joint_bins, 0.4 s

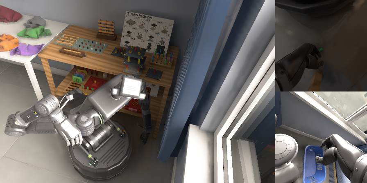R joints 115 135 -14 134 143 -97 18, 208 -336 900, 0 0 -100, 100 8 0, 23, tips 15 20 125, 15 73 125, 7 44 74, -10 40 66, -22 39 59. L joints 24 32 -55 49 35 -34 -57, 183 398 71, -18 67 -72, 1 73 68, 0, tips 9 -40 124, 18 -62 107, 6 -43 74, -12 -81 117, -34 -116 94. Torso joints 21. Base. Camera 707 -605 1757, -39 60 -70, 79 61 8

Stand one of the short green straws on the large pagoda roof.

128 128 128 128 128 128 128 62 128 128 128 128 128 128 128 128 128 128 128 128 128 128 128 127 128 123 118 130 133 116 0 128 128 128 128 128 128 128 128 128 128 124 130 128 128 128 128 128 128 128
